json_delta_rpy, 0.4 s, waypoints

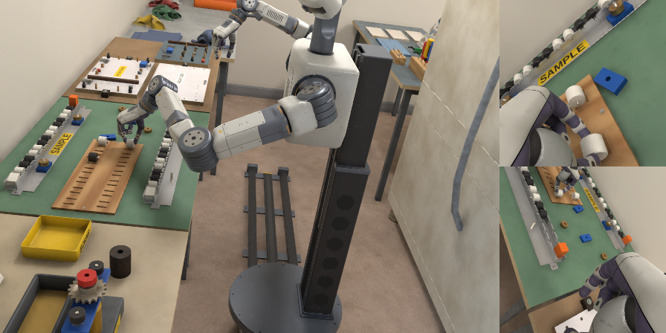R 355 -440 225, 0 0 -100, 77 64 0, 25, tips 15 19 124, 15 75 125, 6 43 74, -10 40 66, -21 39 59. L 624 -8 34, 0 0 -100, -100 -1 0, 9, tips 15 -28 124, 16 -62 126, 6 -44 69, -9 -40 61, -20 -39 55. Base. Camera 301 1512 813, -5 -88 -48, -99 -1 12

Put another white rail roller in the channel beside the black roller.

{"right": {"position": {"x": 0.0, "y": -0.1, "z": -0.1}, "rotation": {"roll": -0.3, "pitch": 0.2, "yaw": 0.6}, "grip": 0.25, "thumb": {"thumb_x": -0.3, "thumb_y": 0.6, "thumb_z": 0.8}, "middle": {"middle_x": 0.0, "middle_y": 0.4, "middle_z": -0.2}, "ring": {"ring_x": -0.1, "ring_y": 0.0, "ring_z": 0.2}, "little": {"little_x": 0.3, "little_y": 0.0, "little_z": 0.0}}, "left": {"position": {"x": -33.9, "y": -44.3, "z": 28.7}, "rotation": {"roll": -0.1, "pitch": 0.0, "yaw": 0.0}, "grip": 0.00, "thumb": {"thumb_x": 1.8, "thumb_y": -15.2, "thumb_z": -4.5}, "index": {"index_x": 2.0, "index_y": 15.4, "index_z": -6.1}, "middle": {"middle_x": 0.0, "middle_y": 0.0, "middle_z": -3.5}, "ring": {"ring_x": -0.1, "ring_y": -0.9, "ring_z": -3.2}, "little": {"little_x": -0.1, "little_y": -1.0, "little_z": -2.6}}, "base": {"forward": 0.0, "left": 0.7, "turn_left": 0.0}}
